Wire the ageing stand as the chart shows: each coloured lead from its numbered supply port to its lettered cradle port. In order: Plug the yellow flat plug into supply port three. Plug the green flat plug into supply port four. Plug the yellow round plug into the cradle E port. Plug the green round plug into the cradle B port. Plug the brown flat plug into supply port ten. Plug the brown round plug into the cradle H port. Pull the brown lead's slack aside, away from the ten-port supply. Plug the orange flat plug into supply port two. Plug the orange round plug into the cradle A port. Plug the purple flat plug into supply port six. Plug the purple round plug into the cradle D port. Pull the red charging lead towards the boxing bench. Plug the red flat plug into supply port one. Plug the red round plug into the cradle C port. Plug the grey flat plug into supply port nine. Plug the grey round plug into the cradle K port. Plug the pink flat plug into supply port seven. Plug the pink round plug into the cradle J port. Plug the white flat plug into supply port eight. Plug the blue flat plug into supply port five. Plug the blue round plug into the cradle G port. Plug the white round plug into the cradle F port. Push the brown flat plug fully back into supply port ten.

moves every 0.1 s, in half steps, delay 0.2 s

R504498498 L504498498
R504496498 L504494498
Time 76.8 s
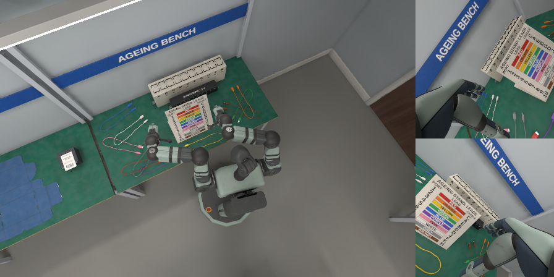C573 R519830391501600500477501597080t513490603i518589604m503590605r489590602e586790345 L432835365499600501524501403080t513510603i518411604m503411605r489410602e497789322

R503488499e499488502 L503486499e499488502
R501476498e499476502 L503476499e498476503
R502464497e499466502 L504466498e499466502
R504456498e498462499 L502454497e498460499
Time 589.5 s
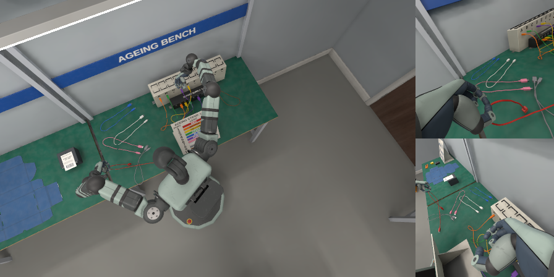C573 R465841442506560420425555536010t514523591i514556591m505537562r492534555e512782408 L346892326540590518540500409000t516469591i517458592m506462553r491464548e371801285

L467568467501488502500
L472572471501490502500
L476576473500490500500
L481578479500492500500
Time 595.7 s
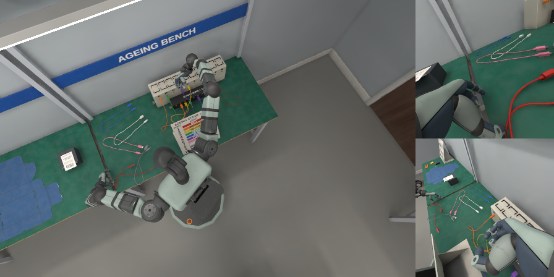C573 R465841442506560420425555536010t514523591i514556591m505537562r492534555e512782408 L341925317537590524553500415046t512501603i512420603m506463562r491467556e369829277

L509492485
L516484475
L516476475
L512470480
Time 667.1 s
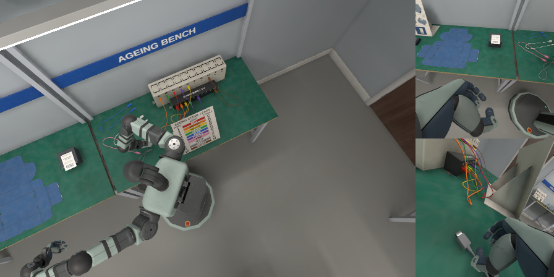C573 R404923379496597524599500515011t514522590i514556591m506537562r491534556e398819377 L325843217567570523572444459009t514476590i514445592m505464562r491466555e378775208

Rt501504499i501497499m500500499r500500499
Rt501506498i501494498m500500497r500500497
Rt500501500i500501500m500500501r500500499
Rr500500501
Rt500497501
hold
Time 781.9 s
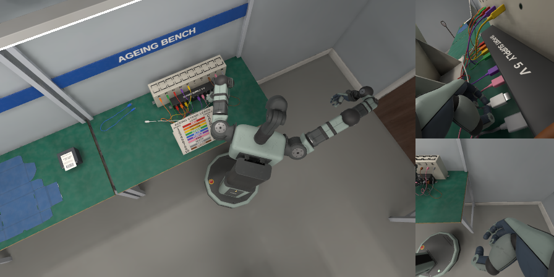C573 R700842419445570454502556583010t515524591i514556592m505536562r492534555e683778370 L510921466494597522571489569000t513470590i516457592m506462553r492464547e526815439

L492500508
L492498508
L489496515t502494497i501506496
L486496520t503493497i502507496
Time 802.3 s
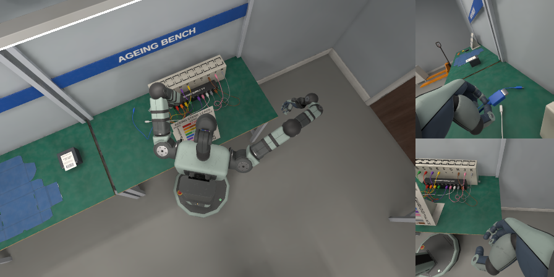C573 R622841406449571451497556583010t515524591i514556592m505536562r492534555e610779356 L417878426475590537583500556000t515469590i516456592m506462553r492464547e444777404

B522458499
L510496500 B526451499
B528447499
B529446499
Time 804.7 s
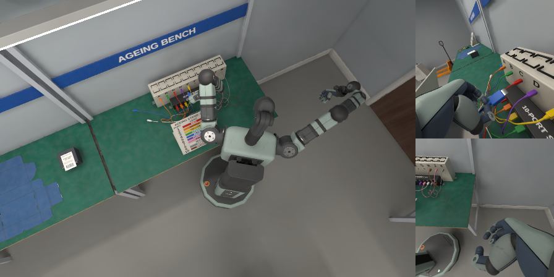C573 R684842425448570451497556583010t515524591i514556592m505536562r492534555e670779375 L478878446475590537583500556000t515469590i516456592m506462553r492464547e504777423

L541532505499504494500
L550556506496506487500
L545580504493510481500
L529600503492510479500
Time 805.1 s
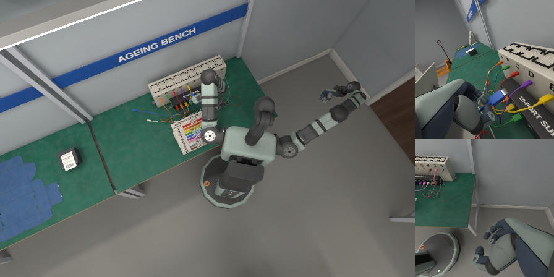C573 R684842425448570451497556583010t515524591i514556592m505536562r492534555e670779375 L484883448479591536584498554000t515469590i516456592m506462553r492464547e507780425

L513608504493508481500t501494498
L497602505496506487500t501493497i501506497
L489592504499504492500t501492496i501507496
L489572504499502496500t501492496m500500499
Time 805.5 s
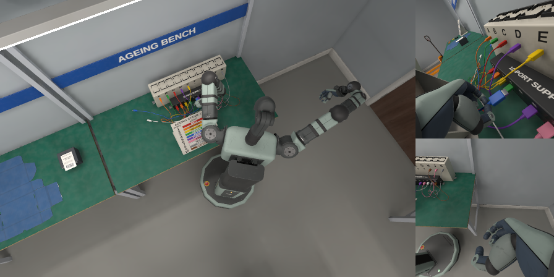C573 R684842425448570451497556583010t515524591i514556592m505536562r492534555e670778375 L490906449494595532587489549000t514469591i516456592m506462553r492464547e507794431

L490548504t502491495i502509495
L494524501i502508496
Lt501495497i501505497
Lt501495498
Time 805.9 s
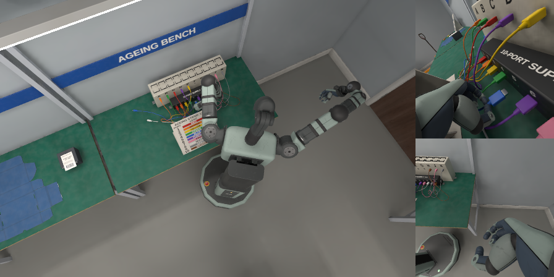C573 R684842425448570451497556583010t515524591i514556592m505536562r492534555e670778375 L488920450496595531587488548000t514468591i516456592m506462552r492464547e507809434

Lm500500501
hold
hold
hold
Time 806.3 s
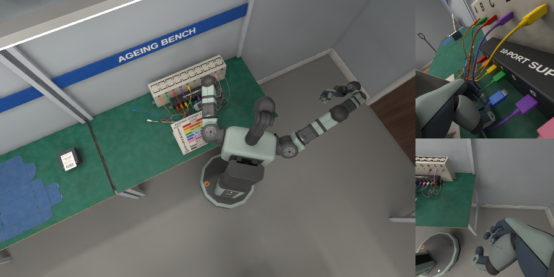C573 R684842425448570451497556583010t515524591i514556592m505536562r492534555e670778375 L488920450496595531587488548000t514469591i516456592m506462553r492464547e507809434

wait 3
L498500498
hold
hold
L493500507504498499500
L488502514506496499500
L487502517506498499500
L489500516504498499500
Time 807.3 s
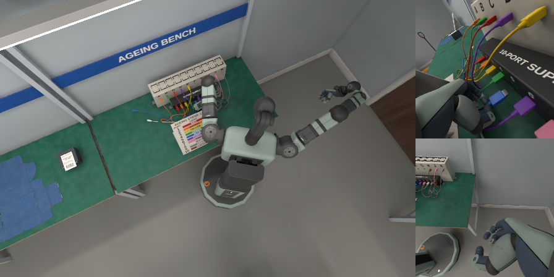C573 R684842425448570451497556583010t515524591i514556592m505536562r492534555e670778375 L487920452496594533587487548000t514469591i516456592m506462553r492464547e507809434

L490500514
L493500509502500500500
L493498509
L493498509
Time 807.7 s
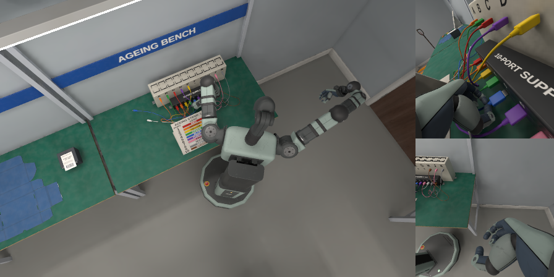C573 R684842425448570451497556583010t515524591i514556592m505536562r492534555e670778375 L485921455496594535586485549000t514469591i516456592m506462553r492464547e506809434

L491498516t501494497
L487498520t501493497i501506497
L486496525t502492496i501507496
L487496529t503492496i502509495m500500499
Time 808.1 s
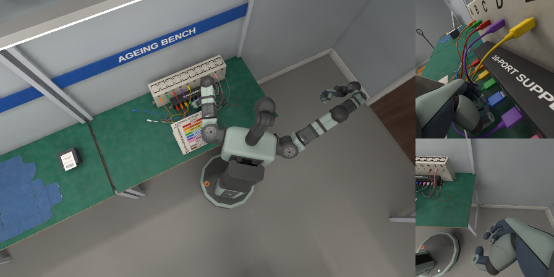C573 R684842424448570451497556583010t515524591i514556592m505536562r492534555e670779375 L484921457496594535586485549000t512468591i516455592m506462553r492464547e505810434

L488498526t503491495i502510494
L491498518t503490495i502511494
L493498509
L498500500t503490494
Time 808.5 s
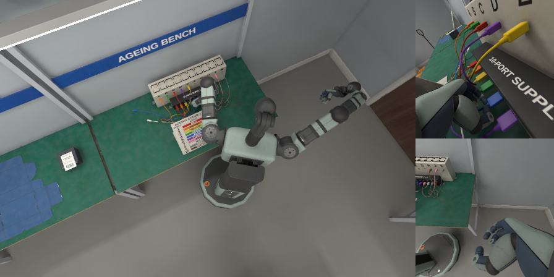C573 R684842424448570451497555583010t515524591i514556592m505536562r492534555e670779375 L484920458496594534586485549000t512468591i516455592m506462553r492464547e505810434

L501500494
L504500489
hold
Lt502492496i501508495
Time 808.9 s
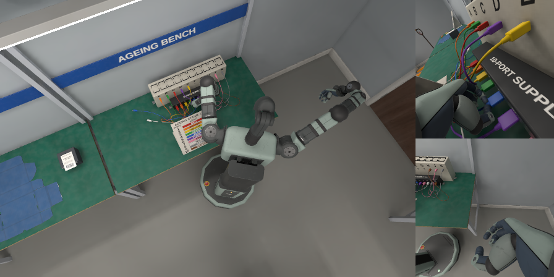C573 R684842425449570451497556583010t515524591i514556592m505536562r492534555e670779376 L484921458496593536586485549000t514468591i517455592m506462552r492464547e505810434

L501498494t502491495
Lt501490495i501509494
Lt502489494i502510493
L500498498
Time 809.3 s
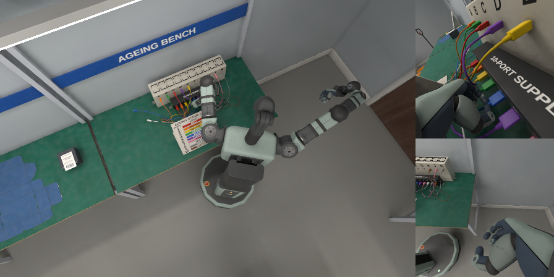C573 R684842425448570451497556583010t515524591i514556592m505536562r492534555e670778375 L484921457496593536586485549000t514468591i516456592m506462552r492464547e505810434

hold
hold
hold
hold
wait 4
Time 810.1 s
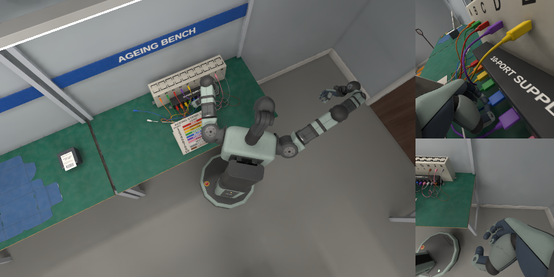C573 R684842425448570451497556583010t515524591i514556592m505536562r492534555e670778375 L484921457496593536586485549000t514468591i516456592m506462552r492464547e505809434

Lt501491495i501508495m500500501
Lt501498497i500500497m500501505r500501504
L498498498t500506500i498492499m500501507r500502507
Lt499508500i495490499m500499506r500501506
Lt499509501i497490500m500500505r500501505
Lt499505500i498495500m500500504
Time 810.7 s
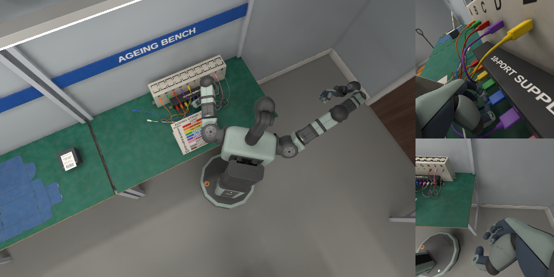C573 R684842425448570451497556583010t515524591i514556592m505536562r492534555e670778375 L484920457496593535586485549000t515469590i517453591m506463557r492465551e505810434

L498500498i499497500
hold
L504486487505500505500t500499500
L515466471510498512500
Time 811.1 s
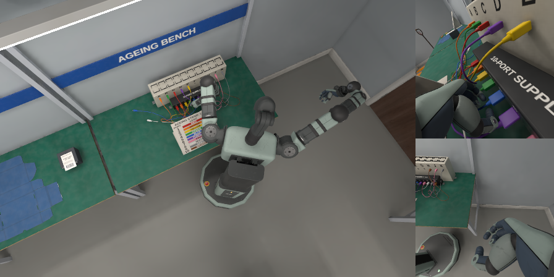C573 R684842425448570451497556583010t515524591i514556592m505536562r492534555e670778375 L485920457496593536586485549010t514477590i515445591m506463562r492466555e505809434

L519436470506498509500
L507406483494500503500
L494390499492506499500i500501500
R495498497 L482386511495516497500
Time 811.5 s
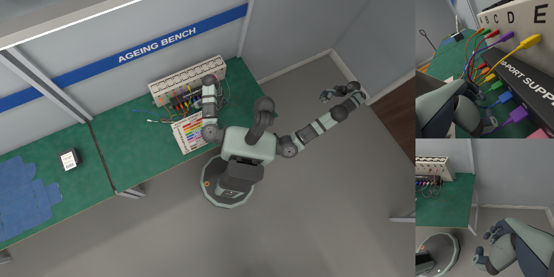C573 R684842425448570451497556583010t515524591i514556592m505536562r492534555e670778375 L487913453490591539586488549010t514476590i514444591m506463563r492466555e508804434

L474392517503530493500
L474402517510548490500
L476416514512558488500
L478426514512560486500
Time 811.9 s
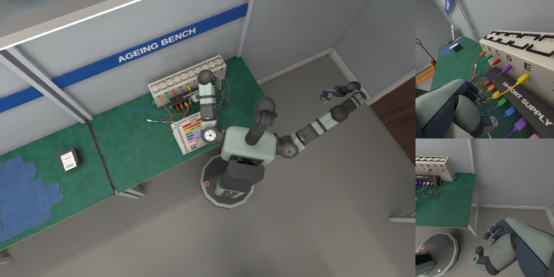C573 R684842425448570451497556583010t515524591i514556592m505536562r492534555e670778375 L485888455498593538592487538009t514476590i514445591m506463563r492466555e501781425

L480434512511562484500
L482438511509562484500
L482444511507562484500
L483452509505562485500e412508402
